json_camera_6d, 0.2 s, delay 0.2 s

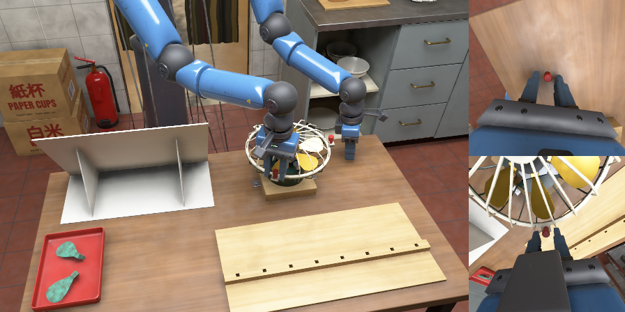R 104 40 1074, 1 74 67, 94 22 -26, 28. L 364 -13 1331, 14 76 63, -28 64 -72, 32. Base. Camera 901, -1 -75 -67
{"right": {"position": [0.104, 0.040, 1.074], "rotation": [0.345, -0.631, 0.695, 0.938, 0.223, -0.264], "gripper": 0.028}, "left": {"position": [0.364, -0.013, 1.331], "rotation": [0.950, 0.073, -0.303, -0.277, 0.640, -0.717], "gripper": 0.032}, "base": [0.000, 0.000, 0.000]}

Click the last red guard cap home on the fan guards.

{"right": {"position": [0.103, 0.041, 1.076], "rotation": [0.346, -0.633, 0.693, 0.938, 0.224, -0.264], "gripper": 0.028}, "left": {"position": [0.363, -0.013, 1.330], "rotation": [0.950, 0.073, -0.303, -0.277, 0.640, -0.717], "gripper": 0.000}, "base": [0.000, 0.000, 0.000]}
